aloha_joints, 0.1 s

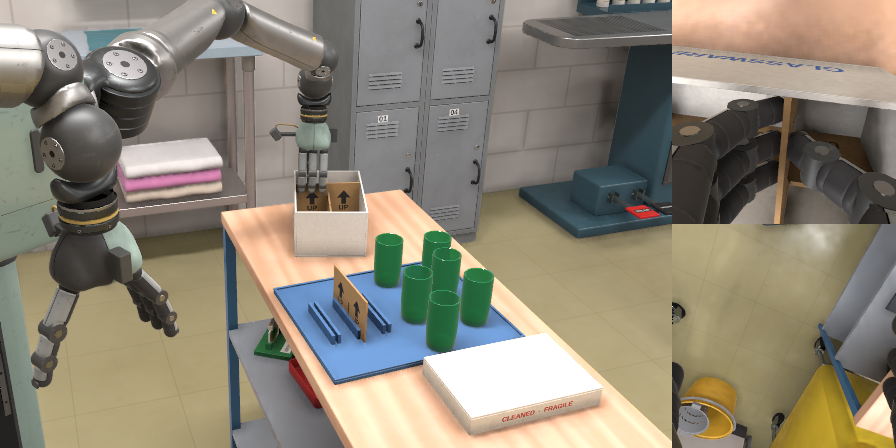R joints 129 19 -105 118 -71 32 100, 409 -36 1052, 0 0 -100, 0 100 0, 126, tips 0 -75 145, 23 74 147, 0 74 147, -23 74 147. L joints 62 119 -115 57 -54 44 -9, -52 806 843, 8 -11 -99, -70 71 -14, 0, tips 0 9 144, 23 -7 147, 0 -6 146, -23 -6 146. Torso joints 689. Base. Camera 1080 -439 1569, -58 69 -44, 75 66 3
[1.078, 2.079, -2.013, 0.998, -0.935, 0.776, -0.158, 0.00, 0.000, 0.009, 0.144, 0.023, -0.007, 0.147, 0.000, -0.006, 0.146, -0.023, -0.006, 0.146, 2.258, 0.327, -1.825, 2.054, -1.237, 0.564, 1.739, 1.00, 0.000, -0.075, 0.145, 0.023, 0.074, 0.147, 0.000, 0.074, 0.147, -0.023, 0.074, 0.147, 0.689, 0.000, 0.000, 0.000]

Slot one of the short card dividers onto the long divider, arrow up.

[1.113, 2.056, -2.062, 0.979, -0.912, 0.772, -0.147, 0.00, 0.000, -0.015, 0.129, 0.023, 0.008, 0.140, 0.000, 0.007, 0.140, -0.023, 0.006, 0.140, 2.259, 0.325, -1.825, 2.052, -1.237, 0.565, 1.739, 1.00, 0.000, -0.075, 0.145, 0.023, 0.074, 0.147, 0.000, 0.074, 0.147, -0.023, 0.074, 0.147, 0.688, 0.000, 0.000, 0.000]
